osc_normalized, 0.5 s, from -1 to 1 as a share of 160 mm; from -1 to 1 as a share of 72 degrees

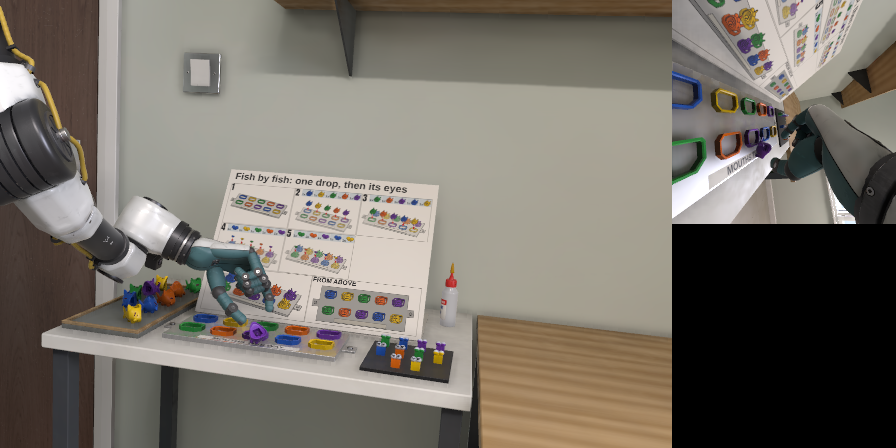R 190 -560 61, -35 -56 -76, 61 -74 27, 21, tips 15 22 125, 15 72 126, 6 43 74, -10 40 66, -21 39 59. Base. Camera -756 -734 336, 99 5 -13, 6 -100 6

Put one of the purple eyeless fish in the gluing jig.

[-0.016, -0.031, -0.101, -0.010, 0.019, -0.001, 0.56, 0.000, 0.000, 0.000, 0.000, 0.000, 0.000, 0.000, 0.000, 0.000, 0.000, 0.000, 0.000, 0.000, 0.000, 0.000, 0.000, 0.000, 0.000]
